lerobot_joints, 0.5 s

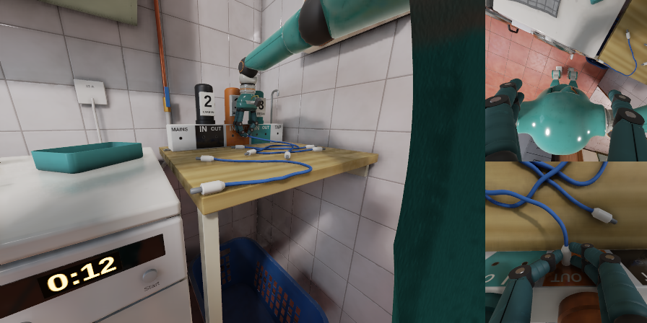R joints -54 134 59 41 125 -80 -91, 537 -613 905, 7 -3 -100, 33 95 -1, 7, tips 0 -13 145, 12 11 146, -12 12 147. L joints 167 43 -71 79 -40 115 -1, 302 -4 1259, 0 0 -100, 0 -100 0, 126, tips 0 75 145, 12 -74 147, -12 -74 147. Torso joints 374. Base. Camera 148 -74 947, 58 -78 -24, -80 -60 0
{"right_j1.pos": -54.2, "right_j2.pos": 133.8, "right_j3.pos": 58.6, "right_j4.pos": 40.5, "right_j5.pos": 124.7, "right_j6.pos": -79.7, "right_j7.pos": -91.4, "right_grip.pos": 6, "right_thumb_x.pos": 0.0, "right_thumb_y.pos": -12.6, "right_thumb_z.pos": 144.8, "right_index_x.pos": 11.5, "right_index_y.pos": 11.4, "right_index_z.pos": 146.4, "right_middle_x.pos": -11.5, "right_middle_y.pos": 12.5, "right_middle_z.pos": 146.6, "left_j1.pos": 166.8, "left_j2.pos": 43.0, "left_j3.pos": -70.7, "left_j4.pos": 78.9, "left_j5.pos": -39.9, "left_j6.pos": 115.3, "left_j7.pos": -0.9, "left_grip.pos": 100, "left_thumb_x.pos": 0.0, "left_thumb_y.pos": 75.1, "left_thumb_z.pos": 145.4, "left_index_x.pos": 11.5, "left_index_y.pos": -74.1, "left_index_z.pos": 146.5, "left_middle_x.pos": -11.5, "left_middle_y.pos": -74.1, "left_middle_z.pos": 146.5, "t1.pos": 373.6, "forward.pos": 0.0, "left.pos": 0.0, "turn_left.pos": 0.0}

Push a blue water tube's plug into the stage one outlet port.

{"right_j1.pos": -51.9, "right_j2.pos": 131.4, "right_j3.pos": 58.2, "right_j4.pos": 45.2, "right_j5.pos": 122.7, "right_j6.pos": -78.0, "right_j7.pos": -89.0, "right_grip.pos": 0, "right_thumb_x.pos": 0.0, "right_thumb_y.pos": 18.3, "right_thumb_z.pos": 126.0, "right_index_x.pos": 11.5, "right_index_y.pos": -12.4, "right_index_z.pos": 133.6, "right_middle_x.pos": -11.5, "right_middle_y.pos": -13.1, "right_middle_z.pos": 133.8, "left_j1.pos": 166.8, "left_j2.pos": 43.1, "left_j3.pos": -70.7, "left_j4.pos": 78.9, "left_j5.pos": -39.9, "left_j6.pos": 115.3, "left_j7.pos": -0.9, "left_grip.pos": 100, "left_thumb_x.pos": 0.0, "left_thumb_y.pos": 75.1, "left_thumb_z.pos": 145.4, "left_index_x.pos": 11.5, "left_index_y.pos": -74.1, "left_index_z.pos": 146.5, "left_middle_x.pos": -11.5, "left_middle_y.pos": -74.1, "left_middle_z.pos": 146.5, "t1.pos": 373.7, "forward.pos": 0.2, "left.pos": -0.1, "turn_left.pos": 0.0}
